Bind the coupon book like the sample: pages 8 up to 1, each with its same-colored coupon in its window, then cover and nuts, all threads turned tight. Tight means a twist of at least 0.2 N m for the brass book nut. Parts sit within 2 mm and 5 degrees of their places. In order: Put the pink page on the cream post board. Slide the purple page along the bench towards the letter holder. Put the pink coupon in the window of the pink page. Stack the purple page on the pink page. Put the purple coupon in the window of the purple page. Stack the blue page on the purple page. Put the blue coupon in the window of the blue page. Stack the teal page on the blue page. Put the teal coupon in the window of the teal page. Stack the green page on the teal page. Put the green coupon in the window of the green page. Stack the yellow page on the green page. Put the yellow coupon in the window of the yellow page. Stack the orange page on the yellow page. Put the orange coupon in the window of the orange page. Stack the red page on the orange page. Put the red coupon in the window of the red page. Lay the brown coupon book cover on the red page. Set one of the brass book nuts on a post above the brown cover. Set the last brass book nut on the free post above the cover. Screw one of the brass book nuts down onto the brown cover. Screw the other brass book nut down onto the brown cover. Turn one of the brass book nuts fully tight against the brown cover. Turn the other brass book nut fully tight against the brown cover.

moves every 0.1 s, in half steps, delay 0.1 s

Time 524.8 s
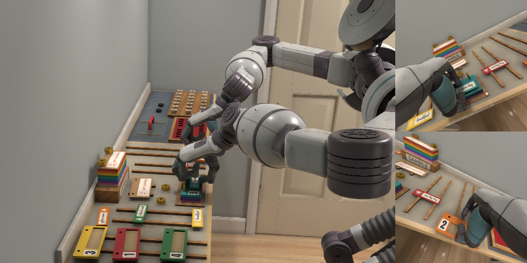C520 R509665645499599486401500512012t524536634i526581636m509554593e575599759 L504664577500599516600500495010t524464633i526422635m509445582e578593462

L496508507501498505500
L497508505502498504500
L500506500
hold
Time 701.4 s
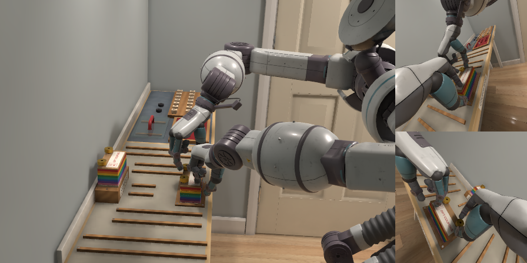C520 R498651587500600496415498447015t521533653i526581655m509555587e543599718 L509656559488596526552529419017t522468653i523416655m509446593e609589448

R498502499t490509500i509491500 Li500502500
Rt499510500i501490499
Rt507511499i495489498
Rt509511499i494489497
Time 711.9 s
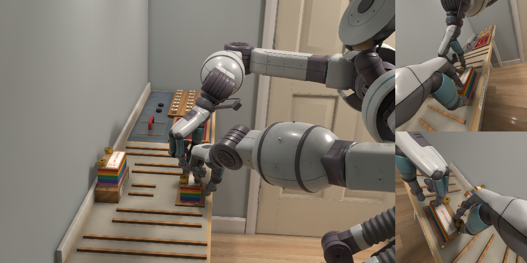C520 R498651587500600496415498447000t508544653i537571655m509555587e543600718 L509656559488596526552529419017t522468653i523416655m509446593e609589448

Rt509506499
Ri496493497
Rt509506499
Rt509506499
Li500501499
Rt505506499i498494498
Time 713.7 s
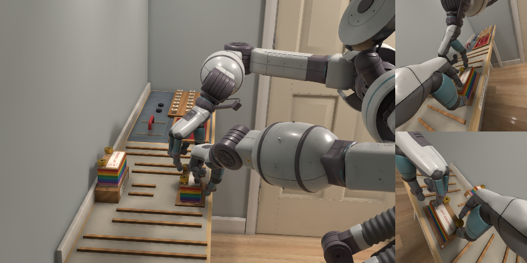C520 R498651588500600496415498447015t516533653i525582655m509554592e543600718 L509656559488596526552529419017t522468653i523416655m509446593e609589448

Rt508500500
Rt508501500
R500500500t508502500
Rt509503500
hold
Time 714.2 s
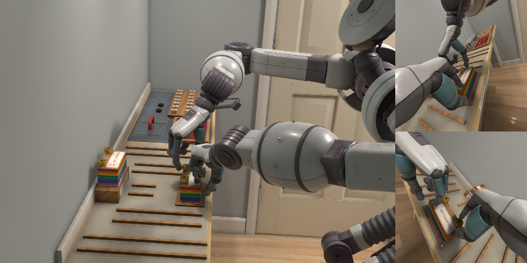C520 R498651588500600496415498447017t520531653i523583655m509554593e544600719 L509656559488596526552529419016t522468653i523417655m509446593e609589448

hold
R501500494500500500500t507502500i499502500 L501486498i499500500
R502500492t507502500 L500468500497498498500
L493458505490488494500i500499500
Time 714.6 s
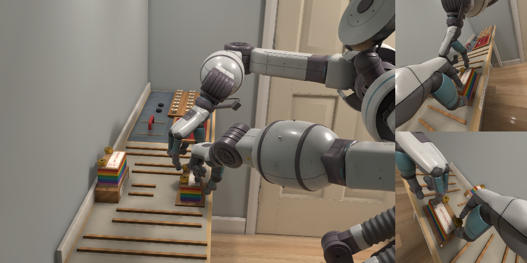C520 R498651588500600497415498447017t521531653i523584655m509554593e544600719 L509653559488596526552528419016t522468653i523417655m509446593e609589448

Rt507503500 L485462510482474487500
L475474515478464482500i500499500
Rt507504500i500499500 L464490518477460480500
R503486495 L456498521481468484500
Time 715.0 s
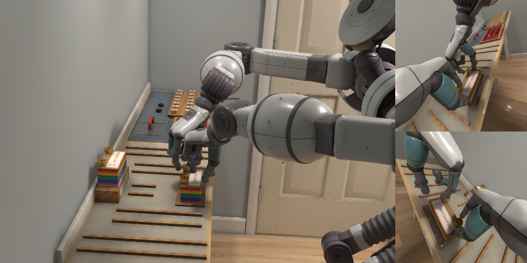C520 R498651588500600497415498447018t521531654i523584655m509554593e543599718 L505647561495599512569512429017t522468653i523416655m509446593e603579451

R503470495 L453500521487480490500e435452543
R514466499499496502500t507504499 L465504517494490494500
R528476507497492505500t501501499 L481510510
R539486516490480513500t495499500 L491510504
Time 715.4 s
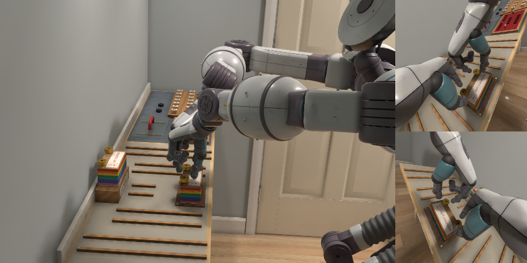C520 R500646588499600496417497445014t528535653i523584655m509554593e544597719 L497648564502600504579501438017t522468653i523416655m509446593e589568460

R545496519483468518500t494497500e539526571
R544506521480464518500
R540514519481466517500
R528530512484474512500
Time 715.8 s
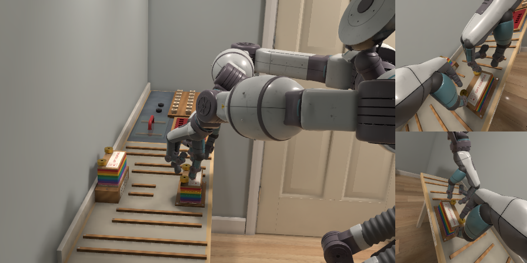C520 R509645591488598483432480429016t522532653i523584655m509554593e551602732 L496648565501600504579501438017t522468653i523416655m509446593e588567461

R513546505490486506500
R504544500
R500532500500498500500
R500516500
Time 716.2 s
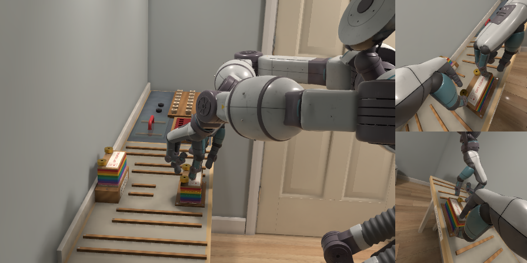C520 R511653592486596476440472425016t522532653i523584655m509554593e556611739 L496649565501600504579501438017t522468653i523416655m509446593e588567461

R500510500501500498500
hold
R498510499
hold
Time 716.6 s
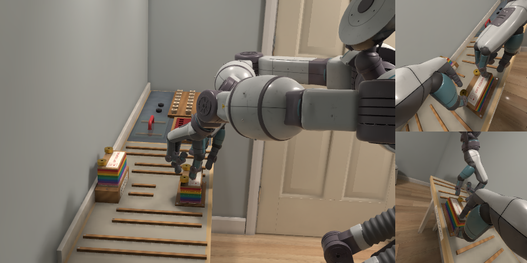C520 R511653592485596476441472425017t522532653i523584655m509554593e557612739 L496648565501600504579501438017t522468653i523416655m509446593e588567461

hold
L498504499
L497508498t500497499i500504499m500500498
L497512498t500499500i500501500m500500499
L497514498t500498500i500502500
L498514499t500496500i500503500m500500498
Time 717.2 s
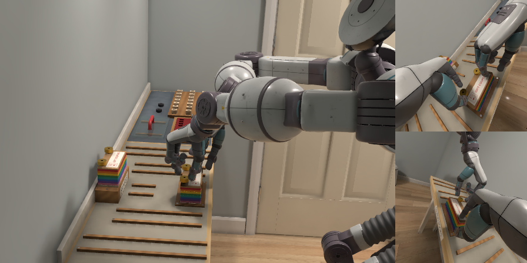C520 R511653592485596476441472425017t522532653i523584655m509554593e557612739 L496650565501600504579501438014t522466652i523418654m509446592e588567461

L498512499t500492498i501508498m500500496
Ri500498500 L499510502t500502500i500498500m500500501
L497508501t500503501i500497501
Lt500500501i500500501m500500503
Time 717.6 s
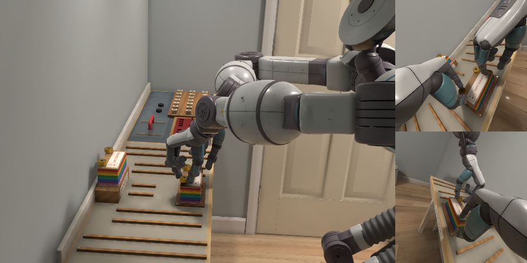C520 R511653592485596476441472425017t522532653i523584655m509554593e557612739 L496652565501600504579501438011t522465652i523420654m509446591e587568462

L498502499499500502500t500494499i500506499m500500498
Lt501490498i501510498m500501496
Lt500501500i500501500m500500501
Lt500499500
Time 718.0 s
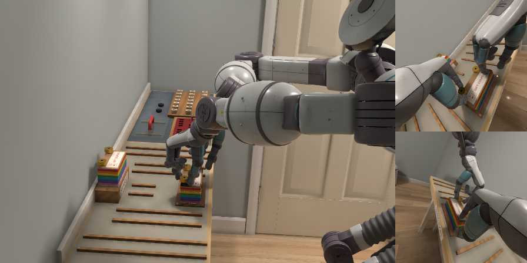C520 R511653592485596476441472425016t522532653i523584655m509554593e557612739 L496653565500600503579502438009t522463653i523422654m509446590e587568462

Lt500495499i500503499m500499500
Lt501491498i501508498m500500496
hold
Lt501492498m500500496
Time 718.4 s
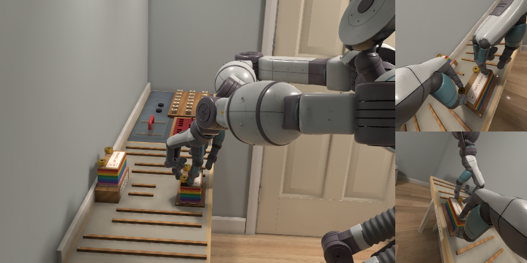C520 R511653592485596476441472425016t522532653i523584655m509554593e557612739 L496653565500600503579502438009t522463653i523422654m509446590e587568462

Lt501491498m500500496
Lm500500496
Lt501493498i501507498m500500502
Lt500503500i500498500m500500505
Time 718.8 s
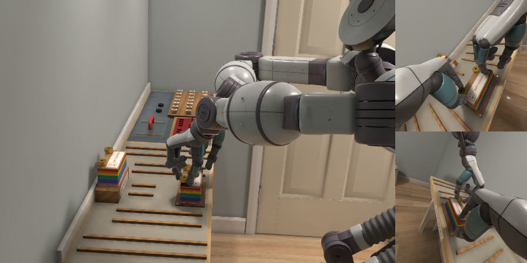C520 R511653592485596476441472425016t522532653i523584655m509554593e557612739 L496653565500600503579502438008t522463653i524423654m509446585e587568462

Lt500505500i500495500m500499506
Lm500499505
Ri500498499 Lm500499504
hold
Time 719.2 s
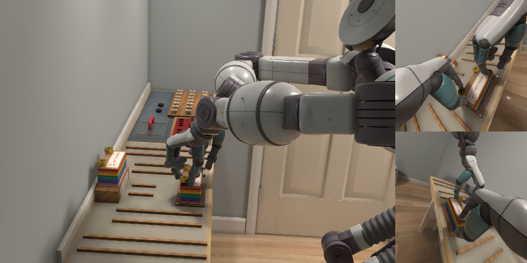C520 R511653592485596476441472425016t522532653i523584655m509554593e557612739 L496653565500600503579502438014t521467653i524419654m509445591e587568462

Lm500500502
Ri500497500 Lt500497500i500504500m500500502
Lt501491499i501509499
Lt501486498i501514498
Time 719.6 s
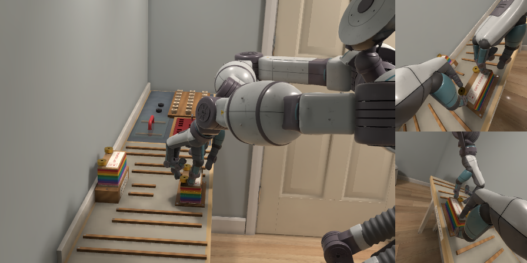C520 R511653592485596476441472425016t522532653i523584655m509554593e557612739 L496653565500600503579502438014t522466653i524419654m509445594e587568462

Lt499487497i502513497m500499501
Lt498489498
Lt497488497i503511496
Lt497488497i505512496m499500501
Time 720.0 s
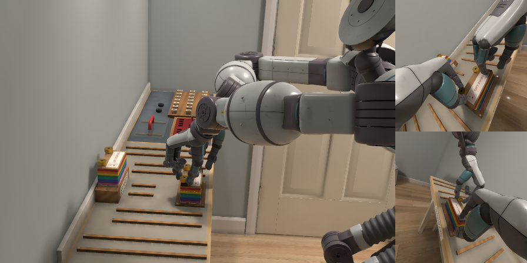C520 R511653592485596476441472425016t522532653i523584655m509554593e557612739 L496653565500600503579502438009t521463653i524423654m509444596e587568462

Lt496487497i506512496
Lt496485498i506513497
Lt496484498i504514497
Lt498484498i503514497
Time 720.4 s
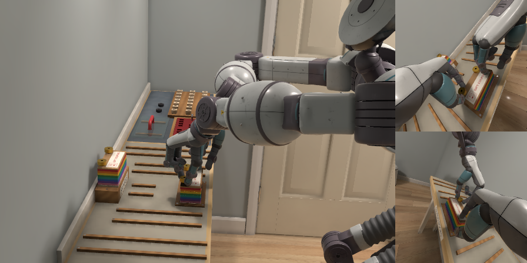C520 R511653592485596476441472425016t522532653i523584655m509554593e557612739 L496653565500600503579502438005t513460653i532425654m508445596e587568462

Lt500485498i500514496
Lt496497500i503503500
Lt496500500i504500500
Lt495502500i505499500
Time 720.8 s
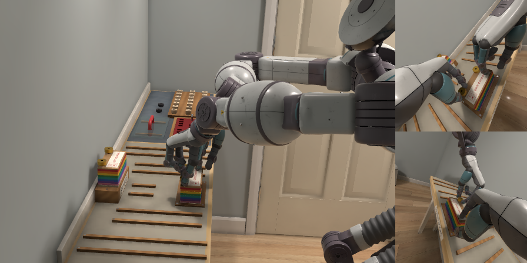C520 R511653592485596476441472425016t522532653i523584655m509554593e557612739 L496653565500600503579502438000t505456653i539429655m508445596e587568462

Ri500496499 Lt499504500i501496500
Lt506508500i495493500
Lt513510500i487491500
Lt516508500i485493500
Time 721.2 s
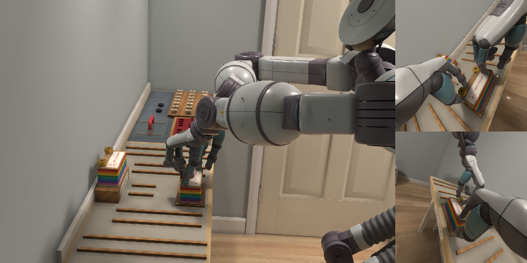C520 R511653592485596476441472425016t522532653i523584655m509554593e557612739 L496653565500600503579502438006t507461653i538424655m508445596e587568462

Lt512503499i489498499
Ri500497500 Lt507495499i495505499
Lt503489498i499511498
Lt502487498i501513498
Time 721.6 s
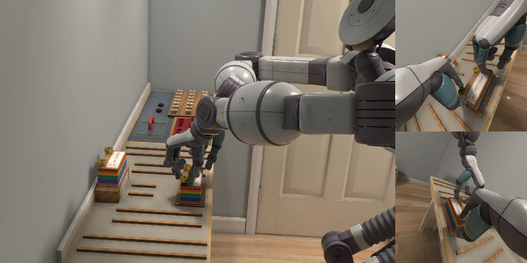C520 R511653592485596476441472425016t522532653i523584655m509554593e557612739 L496653565500600503579502438011t521464652i525422654m508445596e587568462

Lt499488498i502512497
Lt498489498
Lt497488497i504511496
Lt496487497i504512496
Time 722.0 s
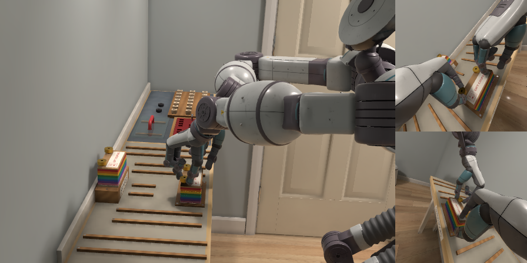C520 R511653592485596476441472425016t522532653i523584655m509554593e557612739 L496653565500600503579502438008t519463653i526424654m508444596e587568462

Lt496486497i506513496
Lt496485498
Lt498484498i504514497
Lt499485498i501514497
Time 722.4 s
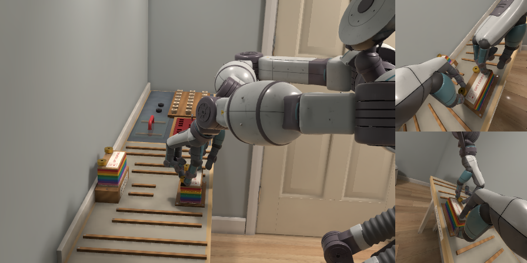C520 R511653592485596476441472425016t522532653i523584655m509554593e557612739 L496653565500600503579502438003t511459653i534426654m508444596e587568462

Lt501486498i500514497
Lt496498500i504502500
Lt495502500i505499499
Lt497503500i503497499
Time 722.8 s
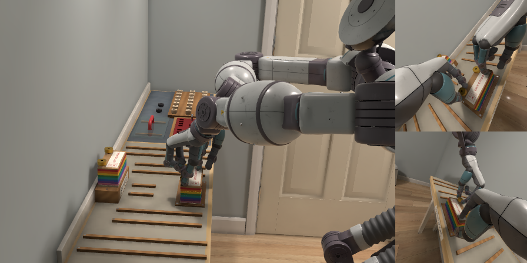C520 R511653592485596475441472425016t522532653i523584655m509554593e557612739 L496653565500600503579502438000t506455653i539430655m508444596e587568462

Lt502507500i497493500
Lt510509500i490491500
Lt515509500i485492500
Lt514506500i487496500
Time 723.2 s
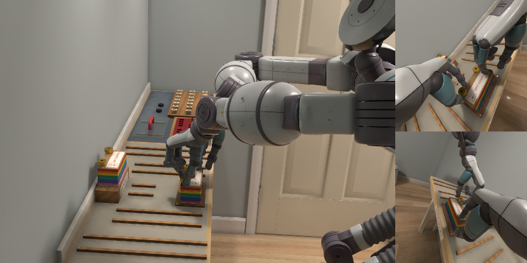C520 R511653592485596475441472425016t522532653i523584655m509554593e557612739 L496653565500600503579502438009t510463653i534422654m508444596e587568462

Lt509499499i492502499
Lt505491498i498509498
Lt503487498i501513498m500500501
Ri500498500 Lt499488498i501512498
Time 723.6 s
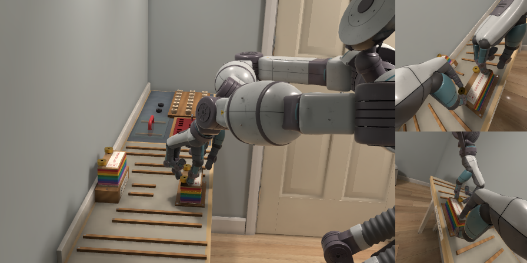C520 R511653592485596475441472425016t522532653i523584655m509554593e557612739 L496653565500600503579502438010t521464652i524422653m508445596e587568462

Li502512498
Lt497488497i503512497
Lt497487497i505512496
Lt496486497i506513496
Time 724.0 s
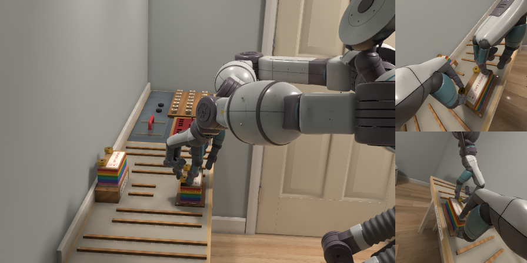C520 R512653592485596475441472425016t522532653i523584655m509554593e557612739 L496652565500600503579502438009t519463653i526424655m508445597e587568462

Lt496485497i505513496
Lt497484498i504514497
Lt499484498i502514496
Lt501485498i501514496
